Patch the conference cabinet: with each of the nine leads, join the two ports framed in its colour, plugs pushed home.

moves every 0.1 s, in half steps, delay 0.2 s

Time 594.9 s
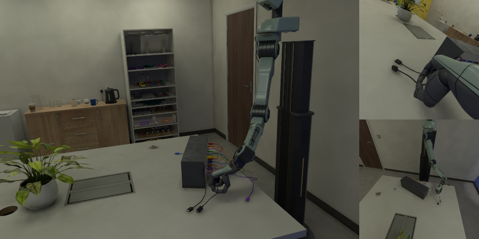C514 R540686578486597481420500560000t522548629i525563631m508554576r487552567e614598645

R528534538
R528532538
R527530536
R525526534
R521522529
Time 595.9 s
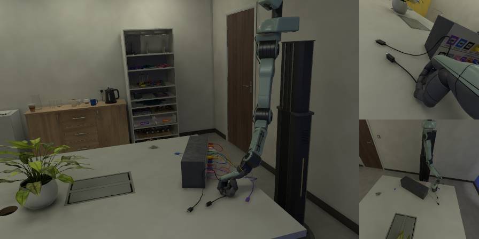C514 R553701595486597480420500560000t522548629i525563631m508554576r487552567e622604658

R500500500
hold
Ri504480486
Rt502513491i503489491m500499503r500499503
Rt500496499i499506497m500498509r500497507
Rt500485501i498518500m500499511r500499508
Rt500481503i498519501m500499509r500499507
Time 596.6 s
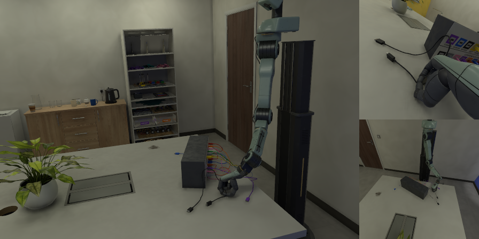C514 R553701595486597480420500560000t522547628i525564630m508553579r487550571e622604658

Rm500500506r500499506
Rt500495499i499505500
Rt500499498
R500498500501498502500i500499500
R502490499499498502500
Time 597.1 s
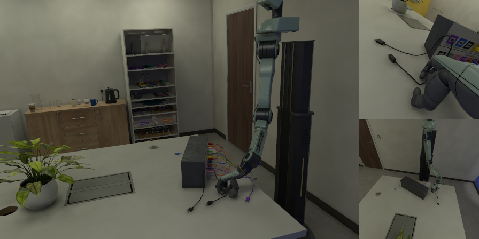C514 R553701595486597480420501560018t522530630i523583631m508552590r487549579e622604659

R504480499496500501500
R503470497495500504500
R500464492492500507500
R498466486490500507500
R494468481490500507500
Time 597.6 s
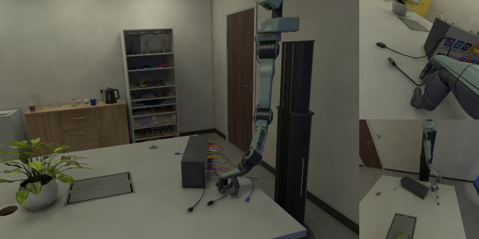C514 R554695594483596476419500559018t522530628i523582631m508552590r487549580e625606663

R494468479493500506500
R496468478497500503500
R496472480
R495478485
R497486490
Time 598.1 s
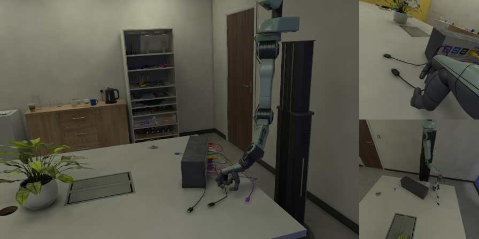C514 R552686589479593471419500559018t522530628i523582631m508552590r487549580e626606664

R498490492
hold
hold
hold
R494492500
